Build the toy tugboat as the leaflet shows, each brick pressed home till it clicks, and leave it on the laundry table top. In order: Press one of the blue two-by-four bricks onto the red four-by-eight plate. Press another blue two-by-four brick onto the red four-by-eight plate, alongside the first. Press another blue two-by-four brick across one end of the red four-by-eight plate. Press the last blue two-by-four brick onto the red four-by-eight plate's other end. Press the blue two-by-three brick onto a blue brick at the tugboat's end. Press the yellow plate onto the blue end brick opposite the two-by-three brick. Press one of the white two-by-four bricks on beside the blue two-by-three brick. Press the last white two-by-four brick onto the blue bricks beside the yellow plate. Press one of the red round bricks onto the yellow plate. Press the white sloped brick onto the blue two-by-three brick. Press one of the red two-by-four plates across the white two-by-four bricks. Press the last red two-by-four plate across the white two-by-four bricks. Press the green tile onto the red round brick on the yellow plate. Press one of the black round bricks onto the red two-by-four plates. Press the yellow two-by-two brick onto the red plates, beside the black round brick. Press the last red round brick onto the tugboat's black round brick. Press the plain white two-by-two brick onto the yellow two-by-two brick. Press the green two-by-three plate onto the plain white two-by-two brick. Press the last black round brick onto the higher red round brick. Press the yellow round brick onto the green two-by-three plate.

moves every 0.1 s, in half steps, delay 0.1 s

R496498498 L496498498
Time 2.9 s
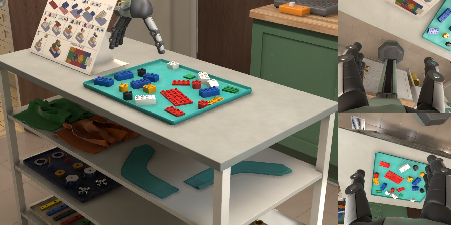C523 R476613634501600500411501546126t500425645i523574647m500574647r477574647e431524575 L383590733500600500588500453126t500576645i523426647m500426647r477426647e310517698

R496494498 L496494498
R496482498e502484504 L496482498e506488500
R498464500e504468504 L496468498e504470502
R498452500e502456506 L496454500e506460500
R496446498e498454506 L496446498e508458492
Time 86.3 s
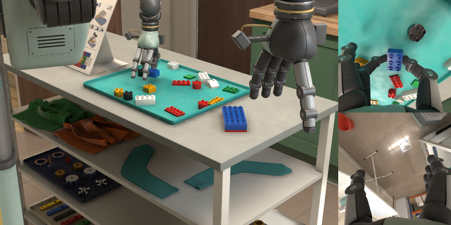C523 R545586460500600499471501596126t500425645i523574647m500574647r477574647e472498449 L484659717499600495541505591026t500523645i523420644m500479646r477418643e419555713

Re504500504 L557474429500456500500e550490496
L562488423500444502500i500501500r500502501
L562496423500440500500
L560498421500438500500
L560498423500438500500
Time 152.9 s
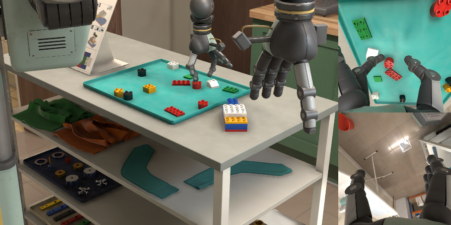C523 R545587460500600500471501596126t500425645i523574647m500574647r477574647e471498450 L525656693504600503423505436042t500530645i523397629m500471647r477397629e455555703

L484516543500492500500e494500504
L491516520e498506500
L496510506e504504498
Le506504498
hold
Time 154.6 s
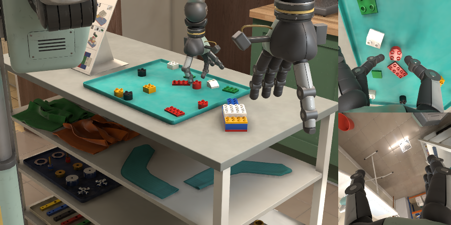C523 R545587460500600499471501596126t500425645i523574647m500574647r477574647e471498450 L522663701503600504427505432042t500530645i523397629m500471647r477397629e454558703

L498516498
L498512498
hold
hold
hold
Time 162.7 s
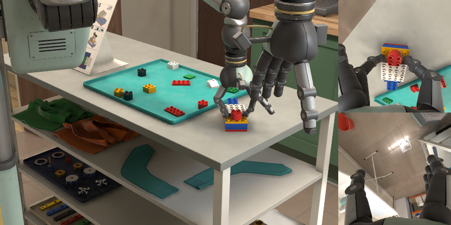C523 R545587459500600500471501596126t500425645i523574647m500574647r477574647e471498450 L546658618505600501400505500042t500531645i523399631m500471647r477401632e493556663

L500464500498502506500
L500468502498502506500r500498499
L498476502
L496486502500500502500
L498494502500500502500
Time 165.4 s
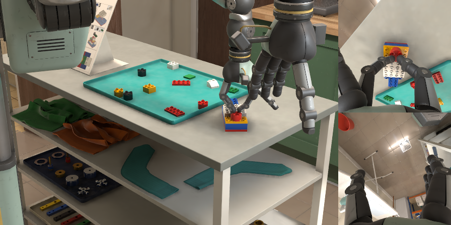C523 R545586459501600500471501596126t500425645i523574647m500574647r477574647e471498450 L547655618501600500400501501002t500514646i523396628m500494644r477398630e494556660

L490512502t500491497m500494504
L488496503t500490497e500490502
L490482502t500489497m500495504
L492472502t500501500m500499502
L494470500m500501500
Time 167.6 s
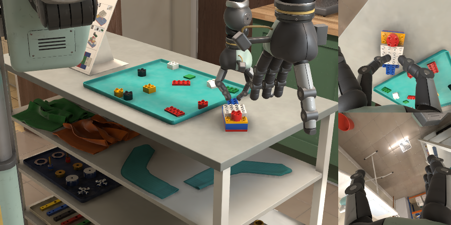C523 R545587459500600500471500596126t500425645i523574647m500574647r477574647e471498450 L544648629500600500400500497021t500520645i523397629m500481647r477398630e489549670

L487508601500482498500t500511500m500489500
L487508601500482498500e462504554
L485508601500482498500e462498548
L485508599500482498500e464504542
L487508601500482498500e464502542
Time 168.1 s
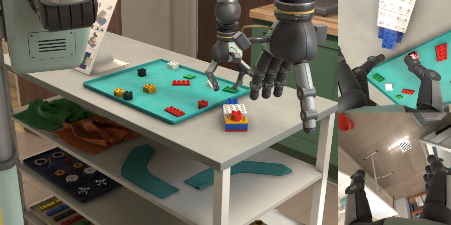C523 R545587459500600500471500596126t500425645i523574647m500574647r477574647e471498450 L541651656502600500402502480042t500530645i523397629m500471647r477398630e478550685

L487510599500482498500
L487508599502482498500
L485510601502482498500
L487508599502482498500
L487510597502482498500
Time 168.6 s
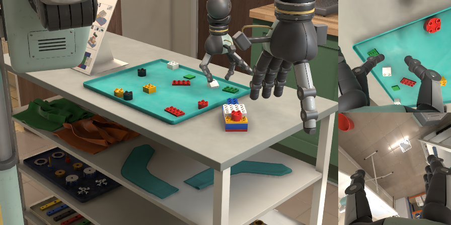C523 R545587460500600500471501596126t500425645i523574647m500574647r477574647e471498450 L538654683504600501407504464042t500531645i523397629m500470647r477398630e469552693

L486510595502482498500e483506517
L488512583500486498500e490506508
L491512568500492498500
L492518542
L495520520
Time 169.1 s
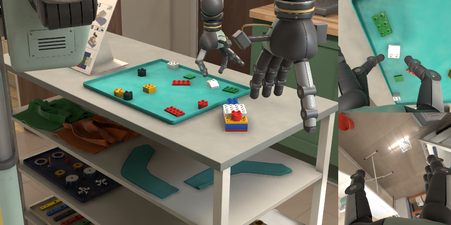C523 R545587460500600499471501596126t500425645i523574647m500574647r477574647e471498450 L536658704505600502411505455042t500531645i523397629m500470647r477398630e465554696

L498510506
hold
hold
hold
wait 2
L500498498
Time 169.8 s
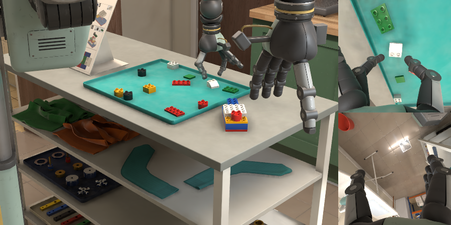C523 R545587460500600500471501596126t500425645i523574647m500574647r477574647e471498450 L536659704505600502411505455042t500531645i523397629m500470647r477398630e466555696

hold
hold
hold
L496512500500498500500
L496524500500496500500
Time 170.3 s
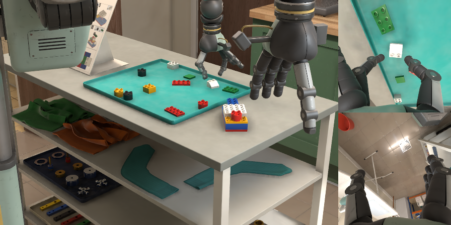C523 R545587460500600500471501596126t500425645i523574647m500574647r477574647e471498450 L536660704505600502411505454042t500531645i523397629m500470647r477398630e466556696

L496524498
L498520500
L498514500
L496512500
hold
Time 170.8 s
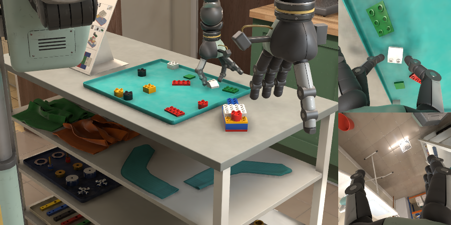C523 R545587460500600499471501596126t500425645i523574647m500574647r477574647e471498450 L536666704504600502412505453042t500531645i523397629m500470647r477398630e467559695

hold
hold
Lt500496500m500504500r500499499
Lt500493500m500508500
Lt500490500m500511500
Lt500496499i500501501m500506498r500499499
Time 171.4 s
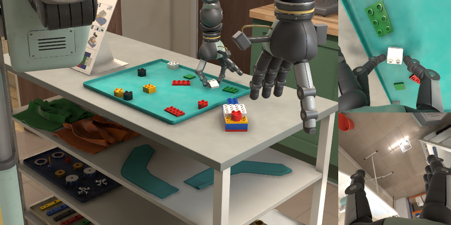C523 R545587460500600500471501596126t500425645i523574647m500574647r477574647e471498450 L536666704504600502412505453030t500525645i523397629m500477647r477399630e467559695

Lt500499500i500501500m500501500
Lt500496499i500501501m500508498r500499499
Lt500490497i500505504m500515495r500502501
Lt500486495i500506505m500521492r500505504
Li500506505m500519493r500507505
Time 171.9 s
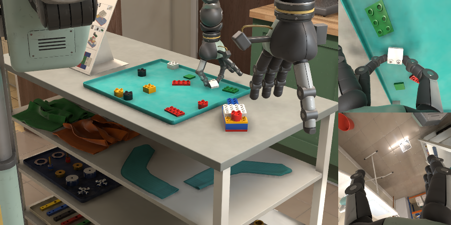C523 R545587460500600500471501596126t500425645i523574647m500574647r477574647e471498450 L536666704505600502412505453026t500524645i523402633m500480646r477404635e467559695

Lt500487496i500506505m500519493r500505504
Li500507505r500503502
Li500507505
Li500507504r500501500
L498490500i500507504r500503502
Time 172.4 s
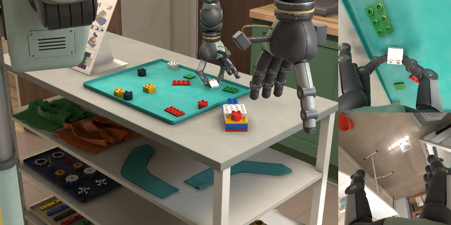C523 R545587460500600499471501596126t500425645i523574647m500574647r477574647e471498450 L536666704505600502412505453026t500523644i523411640m500479646r477411640e467559695

L498474498i500506503r500505503
L499460488500508500500i500506503r500505503
L501456474500522500500i500506503r500502501
Re506500504 L504460466500538500500i500505503r500502501e504468498
L502474466500552500500e508472496
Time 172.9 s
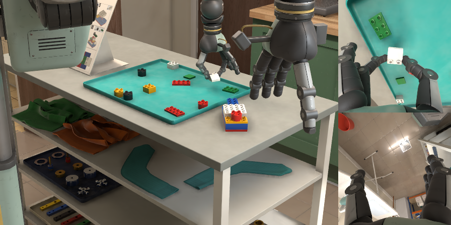C523 R545587460500600499471501596126t500425645i523574647m500574647r477574647e471498450 L537657699505600502406505468026t500523644i523420644m500479646r477415642e466553696

L504484466500560500500e512478491
L505490470498562500500i500501500r500502501
L505492470498562500500
L503494470500562500500
L503492470500560500500
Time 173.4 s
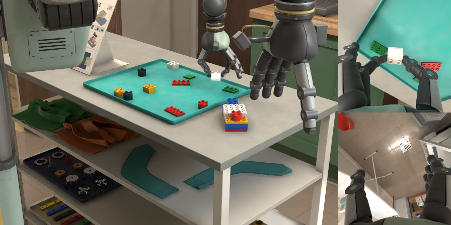C523 R545587460500600499471501596126t500425645i523574647m500574647r477574647e471498450 L538654691505600499403505525026t500523644i523422645m500479646r477417643e468548694

L503494470498562500500r500502501e512500491
L503496470498562500500
L503496470500560500500
L505496470500562500500
L503496470500562500500e515502487
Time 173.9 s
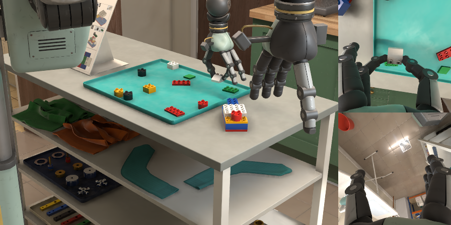C523 R545587460500600499471501596126t500425645i523574647m500574647r477574647e471498450 L540654682503600496433505574026t500523644i523422645m500479646r477419644e471547691

L504494468500562500500
L503496470498562500500
L505494470498562500500
L503496470500560500500e519502481
L503496470500560500500
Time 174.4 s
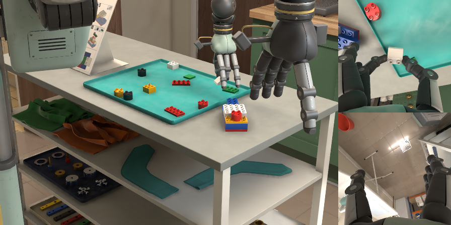C523 R545587460500600500471501596126t500425645i523574647m500574647r477574647e471498450 L542652673501600495485505599026t500523644i523422645m500479646r477419644e475546687

L502496468498562500500
L504494468498562498500e519500479
L503496470500562500500e521504477
L503496470500562500500
L505494470500560500500
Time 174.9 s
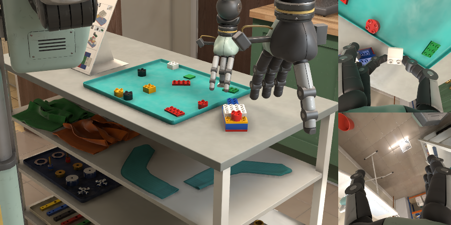C523 R545587460500600499471501596126t500425645i523574647m500574647r477574647e471498450 L543652665497600495542506590026t500523644i523422645m500479646r477419644e480545682

L505496470498560500500e519502477
L503496470498560500500e517504479
L503496472500562500500
L505494470500562498500e517500477
L503496470500562500500e517504477
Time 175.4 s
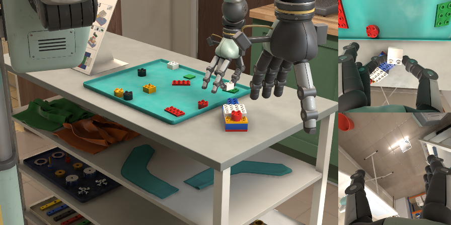C523 R545587459500600500471501596126t500425645i523574647m500574647r477574647e471498450 L545651656495600497585505553026t500523644i523422645m500479646r477419644e484544677

L502498468498562500500e519494471
L504500466498560500500e519498471
L504502460500556500500e521510469
L504508464500544500500
L503514476500524500500
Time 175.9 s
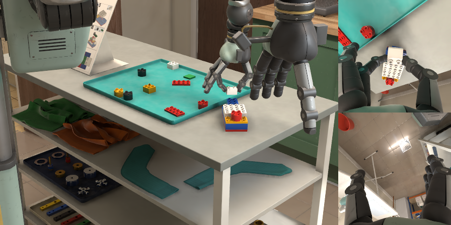C523 R545587459500600500471501596126t500425645i523574647m500574647r477574647e471498450 L547652646494600500600506503026t500523644i523422645m500479646r477419644e489544669

L499514488
hold
L496500502500500498500
hold
hold
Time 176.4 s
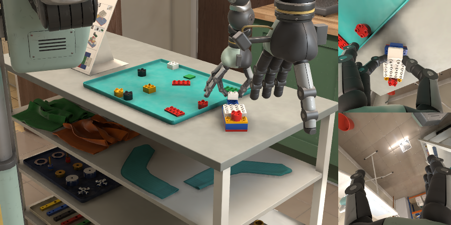C523 R545587460500600500471501596126t500425645i523574647m500574647r477574647e471498450 L547654645494600500600506499026t500523644i523422645m500479646r477419644e490545668

hold
L498498500
hold
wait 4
L496498504
hold
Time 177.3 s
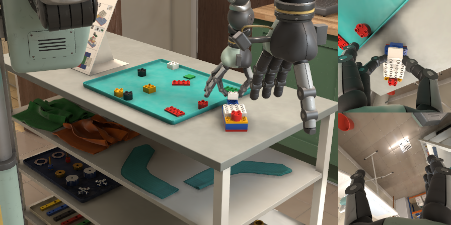C523 R545587459500600500471501596126t500425645i523574647m500574647r477574647e471498450 L547654645495600500600505500026t500523644i523422645m500479646r477419644e489545668

hold
hold
L498500500500500498500
L500502498500500496500
L498506500
L496508502
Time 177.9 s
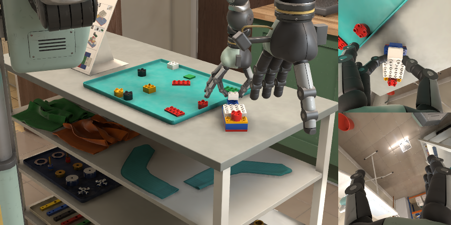C523 R545587459500600500471501596126t500425645i523574647m500574647r477574647e471498450 L547654645496600500600504500026t500523644i523422645m500479646r477419644e489546669

L496510502
L498508500
hold
hold
hold
Lt500490497m500514496
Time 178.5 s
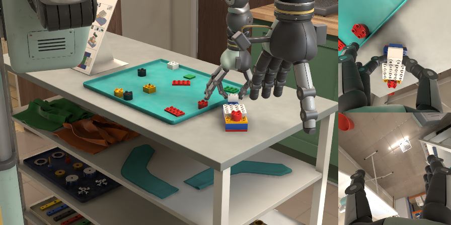C523 R545587459500600500471501596126t500425645i523574647m500574647r477574647e471498450 L547656645496600500600504500026t500523644i523422645m500479646r477419644e489546669

Lt500497499m500505499
Lt500501500m500500501
Lm500499500
Lt500501500
Lt500501500m500500499
Lt500503500m500498499
Lt500507500i500492496m500494499r500493496
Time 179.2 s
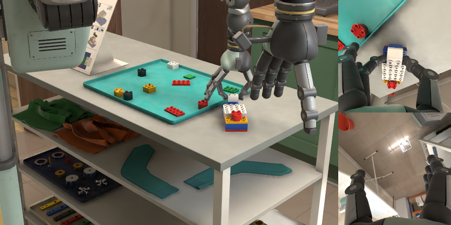C523 R545587459500600500471501596126t500425645i523574647m500574647r477574647e471498450 L547656645496600500600504500031t500525644i523422645m500477646r477419644e489547669

Li500485491m500494500r500487492
Lt500503500i500484490m500496500r500483489
Li500485490
L496492502i500489492r500491493
L496482502i500493494r500495495
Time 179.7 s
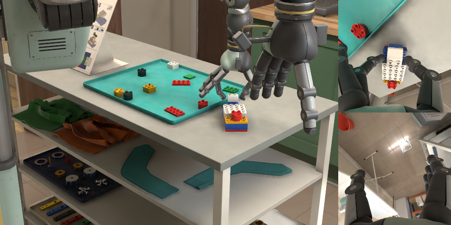C523 R545587459500600500471501596126t500425645i523574647m500574647r477574647e471498450 L547656645496600500600504500041t500530645i523402633m500471646r477401633e489546669

L498470502500502498500i500496497
L498464500500502496500r500497497
L496468500500500494500i500499499r500498498
L494476502498500496500
L496486502
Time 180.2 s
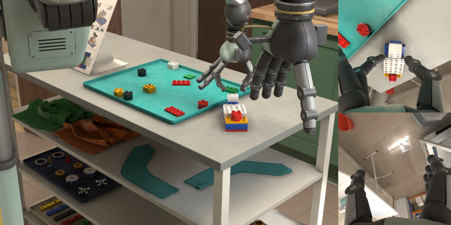C523 R545587459500600500471501596126t500425645i523574647m500574647r477574647e471498450 L547648645500600500600500499041t500530645i523399631m500471646r477402633e487541672

hold
Li500498498r500497498
Lr500495496
Lt500491500i500494494m500509500r500494494
Lt500483500m500508502r500496496
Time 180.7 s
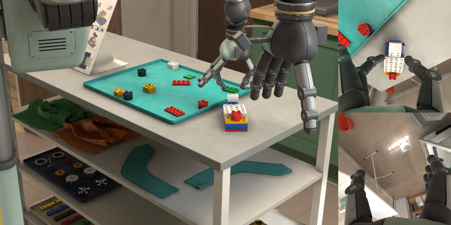C523 R545587459500600500471501596126t500425645i523574647m500574647r477574647e471498450 L547648645499600499600501499038t500529645i523402633m500473646r477399631e487541672

Lt500483500m500508502r500497497
Li500494494m500510501r500496496
Lt500493500m500512499
hold
hold
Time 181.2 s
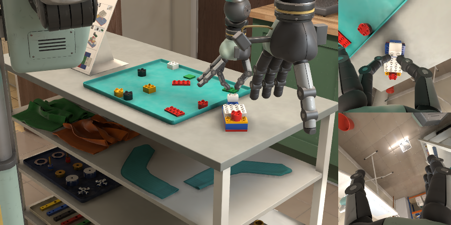C523 R545587459500600500471501596126t500425645i523574647m500574647r477574647e471498450 L547648645499600499600501499007t500512645i523399631m500488647r477399631e487541672

hold
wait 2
L498506502502500498500
L498512502
L496514502
L498514502
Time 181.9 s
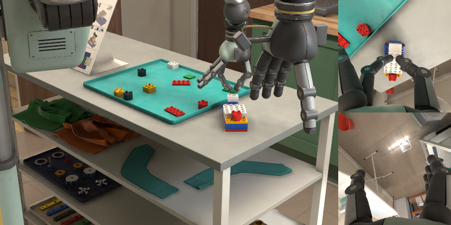C523 R545587459500600500471501596126t500425645i523574647m500574647r477574647e471498450 L547650645500600500600500499004t500511645i523399631m500490647r477399630e487543672

L498518502
L496522502
L496530502
L496536502m500497503
L496536500m500498504
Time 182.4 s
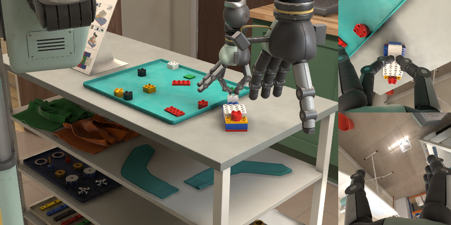C523 R545586459501600500471500596126t500425645i523574647m500574647r477574647e471498450 L547652645501600501600499499000t500510644i523399631m500493644r477399630e488545672

L492528500t500503503m500496504
L492512500t500506505m500493504
L494494500t500509506m500490505
L496480500t500511506m500488504
L496470500t500507503m500487504
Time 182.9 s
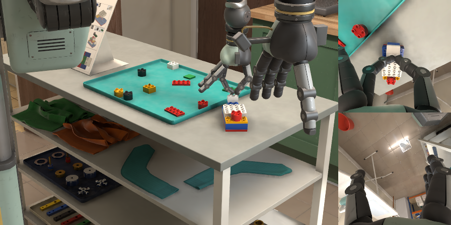C523 R546587460500600500471501596126t500425645i523574647m500574647r477574647e471498450 L548652645500600500600500499005t500513647i523399631m500490647r477399630e487544672

L494468500t500499499m500497501
L496476500t500495497m500504498
L498488500m500507497
Lt500496498m500506498
hold
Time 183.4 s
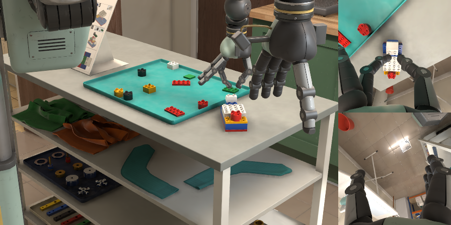C523 R545587459500600500471501596126t500425645i523574647m500574647r477574647e471498450 L548646645500600500600500499008t500513646i523399631m500488647r477399630e487541672

hold
Li500496496
Lt500509503m500491503
Lt500528506m500470506
Lt500548504m500450503r500497497
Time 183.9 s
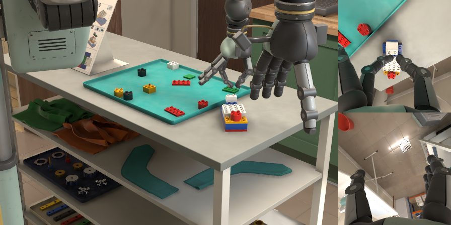C523 R545587459500600500471501596126t500425645i523574647m500574647r477574647e471498450 L548646645500600500600500499012t500515647i523399631m500485649r477399630e487541672

Lt500554497i500497497m500447496
Lt500541494m500463494
Lt500525493
hold
Lm500497499
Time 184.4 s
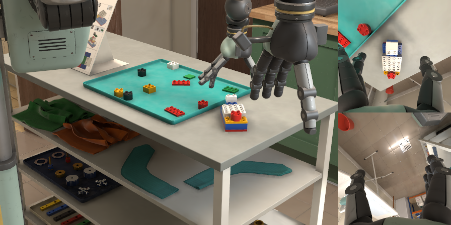C523 R545587459500600500471501596126t500425645i523574647m500574647r477574647e471498450 L548646645500600500600500499126t500572647i523399631m500428648r477399630e487541672

L494496502t500501499i500498498m500500499r500499499
L488488503t500497499m500504499
L480482503t500493500m500508500
L464488504500492500500t500491500m500510500r500498498
L450498504500486500500t500489500m500510500
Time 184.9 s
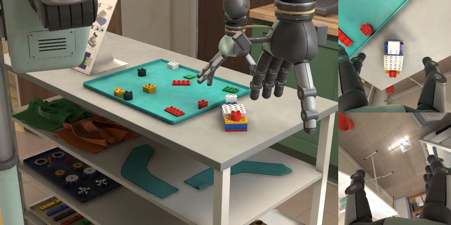C523 R545587459500600500471500596126t500425645i523574647m500574647r477574647e471498450 L545644645500600500600500499118t500569645i523400631m500433647r477400631e484539676

L446508505500480500500t500491499m500510499e479498527
L446510505498478502500t500493499m500510499e479502527
L446512505498476502500t500494500m500510500
L446514505500476502500t500494500m500511500
L448514504500476502500t500493500m500511496
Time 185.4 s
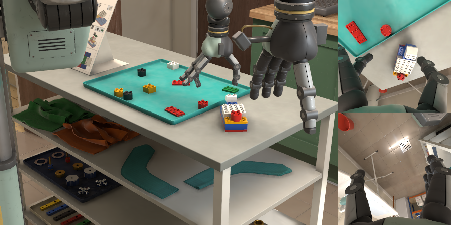C523 R545587459500600500471500596126t500425645i523574647m500574647r477574647e471498450 L531647646499600500598501519091t500558645i523400631m500449647r477400632e477540684

L448514504498476502500t500492500m500512492
L446514505498476502500t500491500m500511488
L446514505500478502500t500491498m500510488
L448514504500478502500t500491494m500504493
L448516504498476502500t500491491m500503496
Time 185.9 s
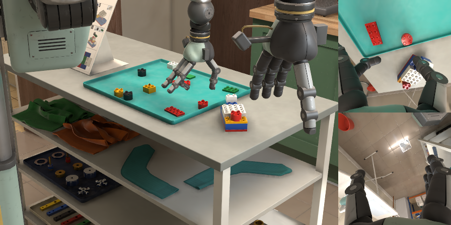C523 R545587460500600500471501596126t500425645i523574647m500574647r477574647e471498450 L517651647498600499591502540061t500546644i523400632m500468633r477400632e470544692

L448518504498476502500t500491488m500503498
L448518504498478502500t500491488
L450522504500480502500t500492494m500503499e481510517
L456528504500484502500t500493500i500500499m500513495r500499499
L472528501500490500500t500503501i500497498m500500501r500497497
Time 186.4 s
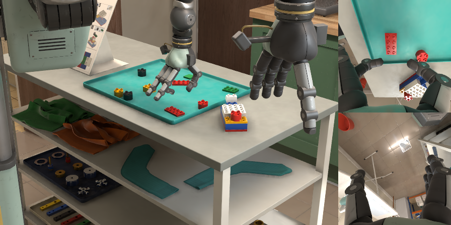C523 R545586460500600500471501596126t500425645i523574647m500574647r477574647e471498450 L504656648497600497581504559043t500532630i523400632m500472630r477400632e464548697

L488524503t500501498m500497501
L496514502t500500498i500497498
Li500496496
Li500498498
L496498500
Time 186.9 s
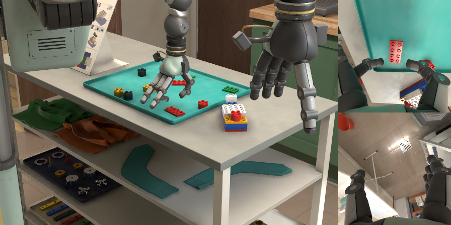C523 R545587460500600500471501596126t500425645i523574647m500574647r477574647e471498450 L502661648497600497579504561042t500531629i523399630m500471630r477401632e464550697

L496500500
L500510500498500502500
L502524498
L500534498
L498536500
